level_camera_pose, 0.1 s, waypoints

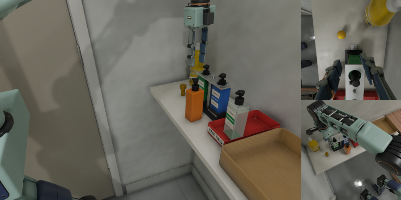R 164 243 717, 0 100 0, 83 0 56, 45. Camera 421, -3 50 87, 100 6 0
R541561429500600500583500556045

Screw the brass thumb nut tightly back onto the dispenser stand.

R536570434500600500578500562045
